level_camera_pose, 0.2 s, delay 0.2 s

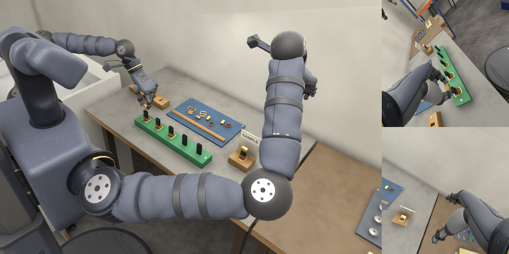R 282 469 657, 0 100 0, 73 0 68, 96, tips 15 -12 123, 21 106 124, 4 106 125, -13 107 122, -28 104 102. L -157 694 914, 0 100 1, -76 -1 65, 8, tips 15 -31 124, 15 -63 125, 7 -45 63, -10 -42 56, -22 -42 51. Base. Camera 802, 2 66 75, 100 -3 0
R570617414500600500573500568096t500500500i500500500m500500500r500500500l500500500 L461673478500600501424499565008t500500500i500500500m500500500r500500500l500500500 B500500500

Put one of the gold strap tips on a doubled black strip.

L461675479499600500424499565000t501484496i502514495m500500501r500500501
